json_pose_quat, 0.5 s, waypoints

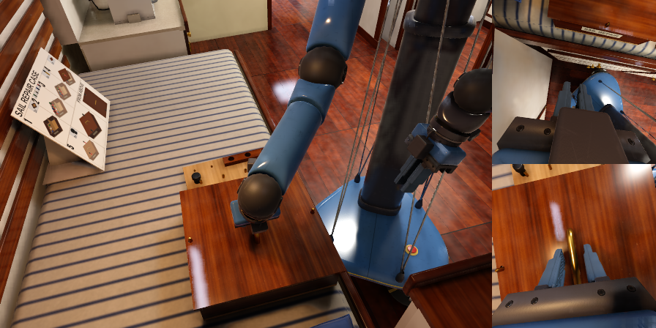R 523 -330 841, -37 -26 -89, -57 82 0, 34. L 396 -24 935, 20 -28 -94, -82 -57 0, 14. Base. Camera 954 -131 1484, -65 -30 -70, -36 93 -7
{"right": {"position": [0.523, -0.330, 0.841], "rotation": [0.223, 0.288, -0.929, 0.069], "gripper": 0.034}, "left": {"position": [0.396, -0.024, 0.935], "rotation": [0.079, 0.873, -0.456, 0.154], "gripper": 0.014}, "base": [0.000, 0.000, 0.000]}

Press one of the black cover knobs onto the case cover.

{"right": {"position": [0.527, -0.341, 0.882], "rotation": [0.225, 0.290, -0.927, 0.071], "gripper": 0.037}, "left": {"rotation": [0.078, 0.876, -0.452, 0.152]}, "base": [0.000, 0.000, 0.001]}
